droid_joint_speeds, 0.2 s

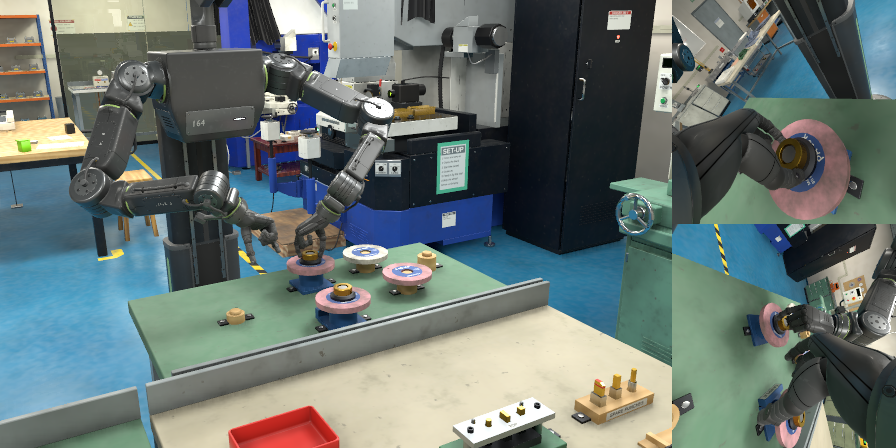R joints 28 33 -46 103 70 -64 -78, 453 -52 996, 37 15 -92, -37 93 0, 50, tips 12 -4 104, 13 82 105, 5 36 62, -9 34 55, -18 33 50. L joints 63 39 -99 91 107 -59 -90, 385 108 942, 0 1 -100, 64 77 1, 26, tips 14 -13 104, 12 -65 105, 6 -38 52, -8 -35 47, -18 -35 43. Torso joints 914. Base. Camera 1716 -663 1498, -80 52 -30, 55 84 -2

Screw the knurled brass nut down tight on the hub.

[0.00, 0.00, 0.00, -0.01, 0.01, 0.00, -0.01, 0.37, 0.000, 0.000, 0.000, 0.000, 0.000, 0.000, 0.000, 0.000, 0.000, 0.000, 0.000, 0.000, 0.000, 0.000, 0.000, -0.05, 0.45, -0.21, 0.69, -1.15, 1.31, 2.50, 0.59, -0.002, 0.023, 0.000, 0.000, -0.018, 0.000, 0.000, 0.003, 0.013, 0.001, 0.000, 0.011, -0.002, 0.000, 0.008, 0.000, 0.000, 0.000, 0.00]
